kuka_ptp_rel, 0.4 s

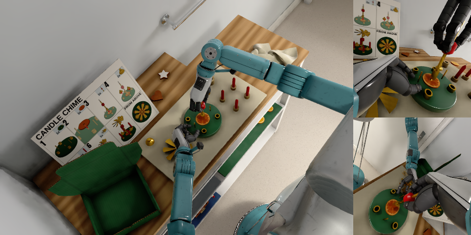R joints 68 5 -39 45 73 -90 -73, 555 -51 1002, 0 0 -100, -17 99 0, 20, tips 15 28 124, 24 63 125, 6 63 125. L joints 42 26 -65 79 27 -18 86, 550 13 894, 9 -80 -59, -99 -10 -2, 14, tips 16 -26 124, 15 -67 125, 6 -44 75. Torso joints 381. Base. Camera 117 328 2027, 40 -24 -88, -69 -72 -12

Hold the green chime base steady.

R: PTP_REL {A1 0.32, A2 -0.01, A3 0.10, A4 0.11, A5 0.05, A6 -0.32, A7 0.29}
R: GRIP(5.1)
L: GRIP(14.0)
L: SET_thumb({thumb_x -1.2, thumb_y -0.6, thumb_z 0.2})
